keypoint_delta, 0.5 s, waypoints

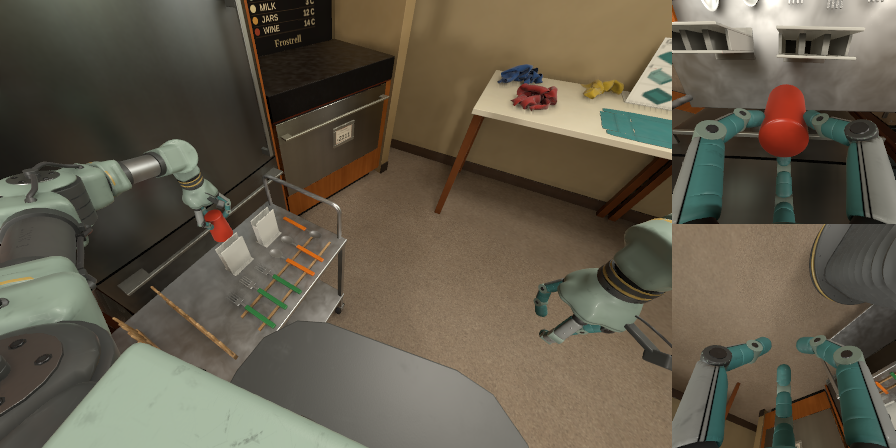R 401 474 176, 0 100 0, -94 0 34, 34, tips 0 -25 146, 22 12 146, -21 12 147. L -392 593 559, 0 100 7, -3 7 -100, 48, tips 0 33 146, 28 -16 146, -26 -15 146. Base. Head 20 48. Camera 914, 0 74 67, 100 0 0

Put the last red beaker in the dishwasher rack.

R500500500505500499496500502i500500501m500500500 L490394457506499516487501485t500487496i484510494m515509494 B500500500
